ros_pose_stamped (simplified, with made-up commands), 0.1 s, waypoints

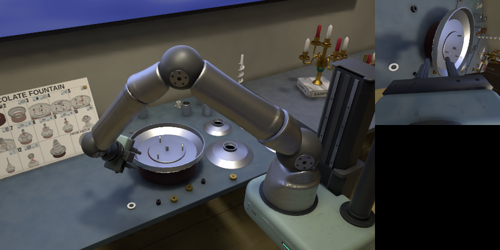R 352 -402 143, -61 -34 -72, -61 -38 70, 40. Base. Camera 653 477 874, -42 -73 -54, -87 50 1
pose: {position: {x: 0.3519, y: -0.4016, z: 0.1431}, orientation: {x: 0.807, y: -0.454, z: -0.199, w: 0.320}}
gripper: {position: 0.0400}
base: {forward: 0.0000, left: 0.0000, turn_left: 0.000}

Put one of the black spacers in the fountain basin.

pose: {position: {x: 0.3785, y: -0.4218, z: 0.1390}, orientation: {x: 0.849, y: -0.425, z: -0.151, w: 0.276}}
base: {forward: 0.0000, left: 0.0001, turn_left: 0.000}
